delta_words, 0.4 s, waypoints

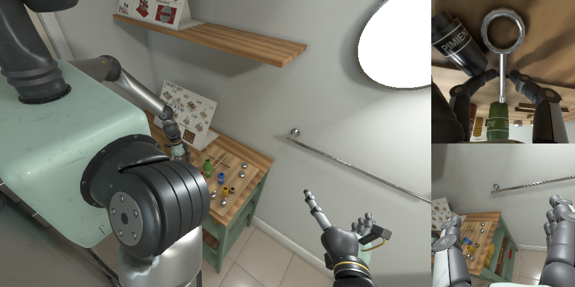R 323 459 257, 32 21 92, 90 25 -37, 126, tips 0 -75 145, 23 74 147, 0 74 147, -23 74 147. L -133 830 720, 25 96 -12, 46 -1 89, 17, tips 0 18 145, 23 -102 129, 0 -16 146, -23 -103 129. Base. Camera 851, 3 68 73, 100 -4 0

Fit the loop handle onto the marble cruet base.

Ri500500500m500500500r500500500 L right 1 down 2 near 1 close 6t500497500i500500501m500503500r500500499 B500500500
